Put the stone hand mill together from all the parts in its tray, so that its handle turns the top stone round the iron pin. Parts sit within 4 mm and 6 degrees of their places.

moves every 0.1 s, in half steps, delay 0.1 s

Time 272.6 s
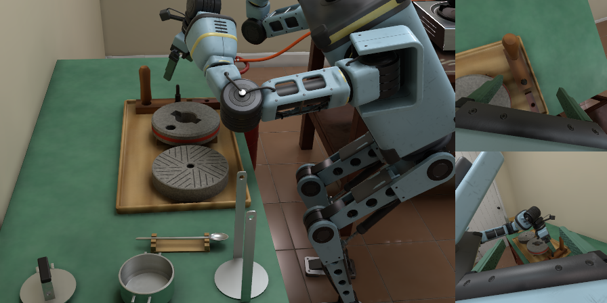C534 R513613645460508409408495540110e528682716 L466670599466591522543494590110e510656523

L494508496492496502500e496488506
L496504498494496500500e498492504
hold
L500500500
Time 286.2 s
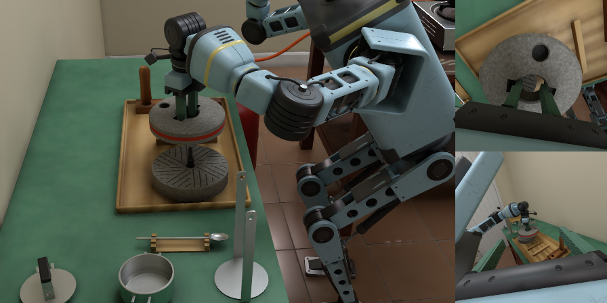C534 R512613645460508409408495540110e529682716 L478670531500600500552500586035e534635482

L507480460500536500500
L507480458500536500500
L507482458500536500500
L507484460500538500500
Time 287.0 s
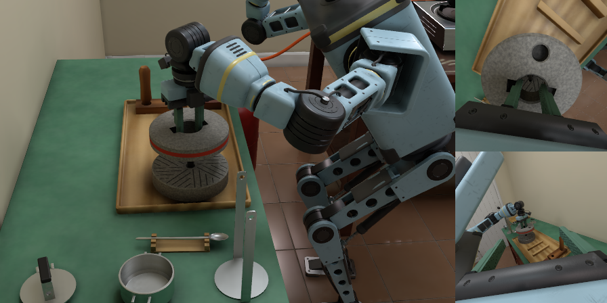C534 R512613645460508409408495540110e529682716 L480670514500600500590500543035e543637475

L502524498500536500500
L502520500500530500500e506502496
L502512500500522500500
L502498502500512500500
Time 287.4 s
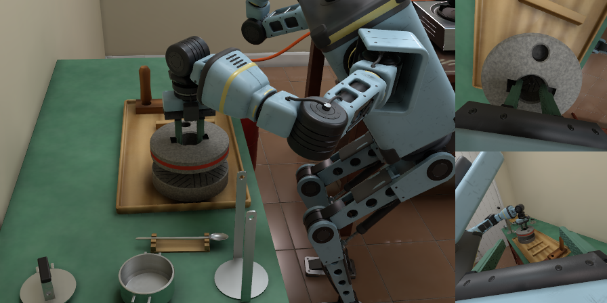C534 R512613645460508409408495540110e529682716 L481677512500600500598500518035e545639474

L502490502500504500500
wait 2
L502486502
L502492502
L502508504
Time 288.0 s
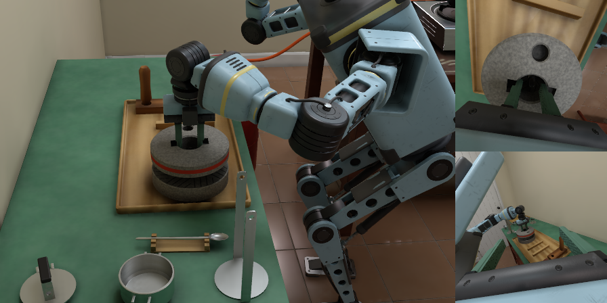C534 R512613645460508409408495540110e528682716 L481679512500600500599500512035e545640473

L502520504
L502522502
L500518500
L502510502
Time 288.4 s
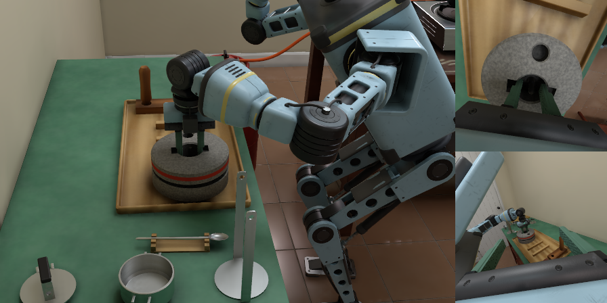C534 R512613645460508409408495540110e528682716 L481685513500600500599500512035e546642473

L504508502
L502514502
L502518502
hold
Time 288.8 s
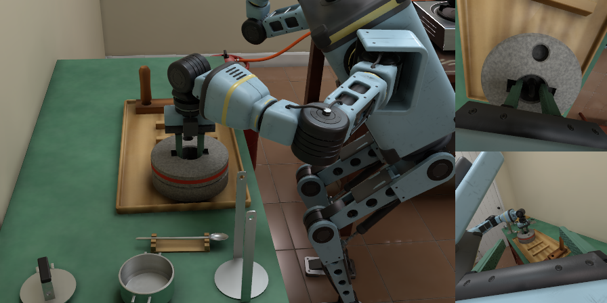C534 R513613645460508409408495540110e528682716 L481686513499600500599501513035e546642473

hold
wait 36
L502512502502500498490
L502504502502500498490
L504502500500500498496
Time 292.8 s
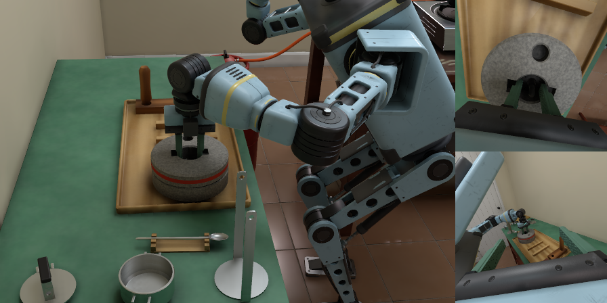C534 R513613645460508409408495540110e528682716 L480686513499600500599501513031e546642473

L504500500500500498503
L502502500
hold
hold
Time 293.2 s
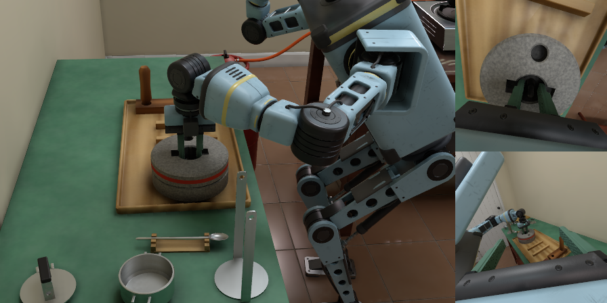C534 R513613645460508409408495540110e528682716 L481686513500600500599500512028e546642473

hold
L500476500
L500452502
L500446510500496500500
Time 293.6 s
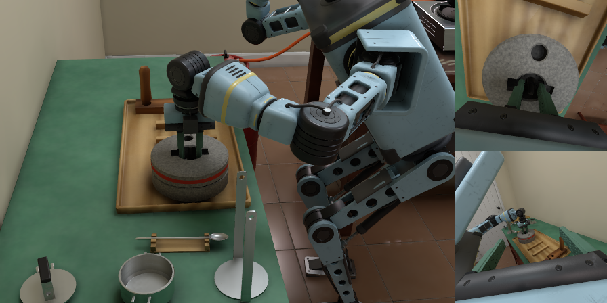C534 R513613645460508409408495540110e528682716 L481683513500600500599500512028e545642473

L501454522500492502500
L503472542504480504500e488486508
L504488558506470506500e488490508
L504500568506464508500e482496513
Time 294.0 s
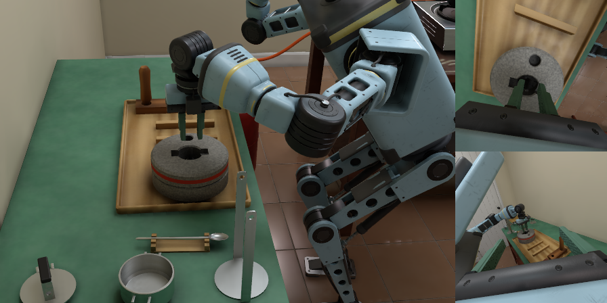C534 R513613645460508409408495540110e528682716 L481675520498600502597502523028e543639475

L504504572506464508500e482496513
L504504572506464508500e480496515
L504502572506464508500e475502519
L504504572506462508500e473504521
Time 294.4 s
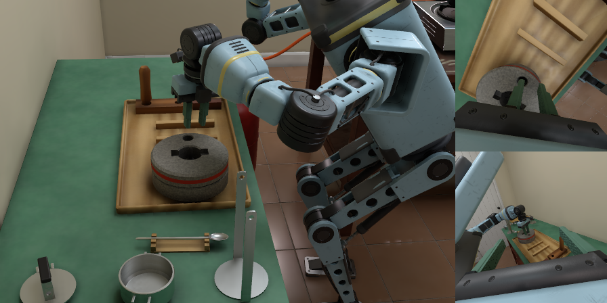C534 R513613645460508409408495540110e529682716 L482675535491599505587506548028e540638477

L502504572506462508500e471498525
L502502572506464508500
L504506570506464508500
L504506570506464508500
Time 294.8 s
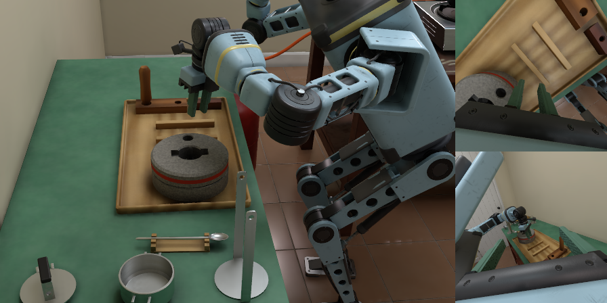C534 R513613645460508409408495540110e529682716 L483676550483598506571508570028e533637483

L504504570506464508500
L504504572506462508500
L504504572506462508500
L504502570506464508500e462488553
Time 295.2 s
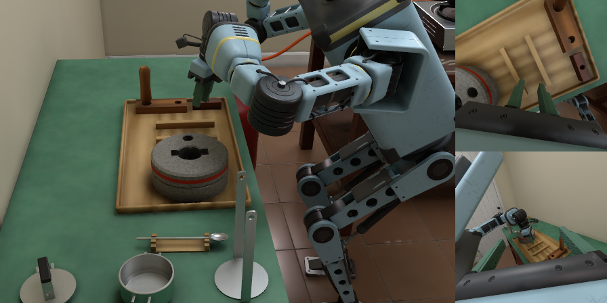C534 R513613645460508409408495540110e529682716 L484677566476597505548508587028e525637491

L504502570506464508500
L504502568506464508500
L502502570506462508500
L504504570506462508500
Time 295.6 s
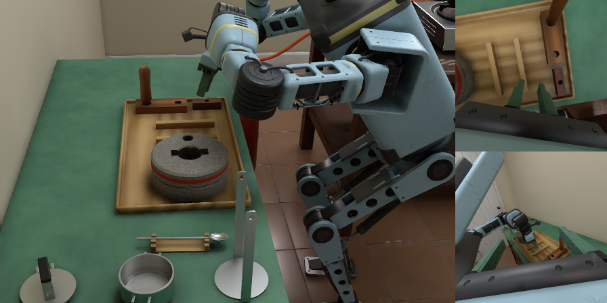C534 R513613645460508409408495540110e528682717 L485677581470595502523505597028e517636503

L504504570506464508500
L504506566506466508500
L504510558504468508500
L503520542504476506500
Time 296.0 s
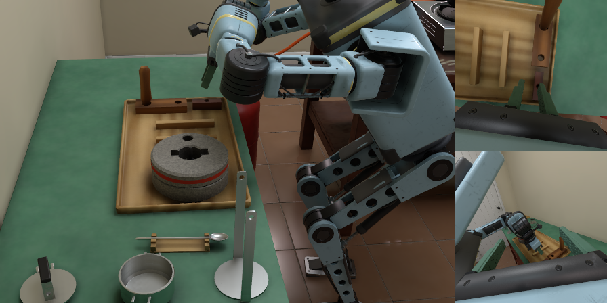C534 R513613645460508409408495540110e528682716 L485679596464593497497501600028e510635519

L503528526502486504500
L502522510
L500510504
L500504500
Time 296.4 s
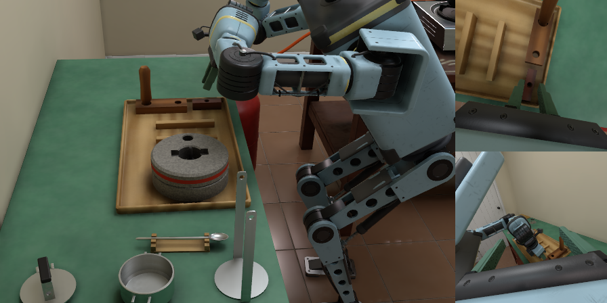C534 R513613645460508409408495540110e528682716 L486683600462593495487500599028e508637526

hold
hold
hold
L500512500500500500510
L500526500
